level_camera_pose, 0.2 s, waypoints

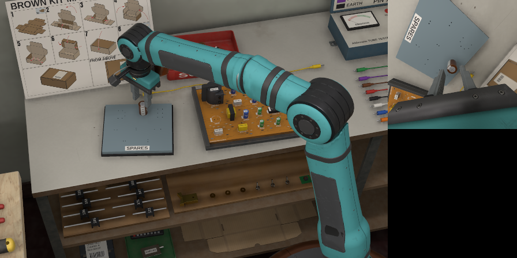R -144 1407 1265, 0 100 0, -78 0 62, 36. Camera 2287, 0 77 63, 100 -1 0
R464852566500600500422500562036

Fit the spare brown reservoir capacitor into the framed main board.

R464860566500600500423500564036
